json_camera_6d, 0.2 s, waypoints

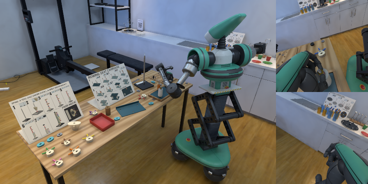R 849 -352 2201, -30 72 63, 54 -42 73, 34, tips 16 13 110, 15 80 110, 6 44 74, -10 40 66, -21 39 60. L 314 -86 1851, 28 91 30, -54 41 -74, 4, tips 18 -33 106, 19 -59 108, 6 -45 62, -10 -43 56, -22 -42 51. Base. Camera 940, 1 -87 -49
{"right": {"position": [0.849, -0.352, 2.201], "rotation": [-0.791, -0.553, 0.262, 0.535, -0.417, 0.734], "gripper": 0.034, "thumb": [0.016, 0.013, 0.110], "index": [0.015, 0.080, 0.110], "middle": [0.006, 0.044, 0.074], "ring": [-0.010, 0.040, 0.066], "little": [-0.021, 0.039, 0.060]}, "left": {"position": [0.314, -0.086, 1.851], "rotation": [0.794, -0.052, -0.606, -0.537, 0.407, -0.739], "gripper": 0.004, "thumb": [0.018, -0.033, 0.106], "index": [0.019, -0.059, 0.108], "middle": [0.006, -0.045, 0.062], "ring": [-0.010, -0.043, 0.056], "little": [-0.022, -0.042, 0.051]}, "base": [0.000, 0.000, 0.000]}

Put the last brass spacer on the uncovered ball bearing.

{"right": {"position": [0.849, -0.352, 2.201], "rotation": [-0.791, -0.553, 0.262, 0.536, -0.417, 0.734], "gripper": 0.034, "thumb": [0.016, 0.013, 0.110], "index": [0.015, 0.080, 0.110], "middle": [0.006, 0.044, 0.075], "ring": [-0.010, 0.040, 0.065], "little": [-0.021, 0.039, 0.059]}, "left": {"position": [0.314, -0.086, 1.852], "rotation": [0.795, -0.049, -0.605, -0.537, 0.408, -0.739], "gripper": 0.006, "thumb": [0.018, -0.031, 0.106], "index": [0.019, -0.060, 0.108], "middle": [0.006, -0.045, 0.063], "ring": [-0.011, -0.042, 0.056], "little": [-0.021, -0.041, 0.052]}, "base": [0.000, 0.000, 0.000]}
